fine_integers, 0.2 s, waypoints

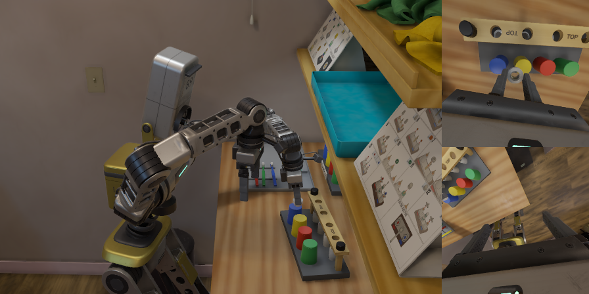R 367 -167 1230, 0 0 -100, 0 -100 0, 110. L 454 173 994, 17 4 -98, 21 -98 0, 32. Base. Camera 633 -1291 1932, -26 85 -46, 96 29 -1
36749,-16673,122977,31410,0,7,11000,45414,17255,99414,-30920,-3249,-2769,3173,0,0,0

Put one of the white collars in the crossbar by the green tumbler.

36776,-16668,123020,31418,7,6,11000,50747,8099,98017,-31336,304,-2897,2752,0,-4,4
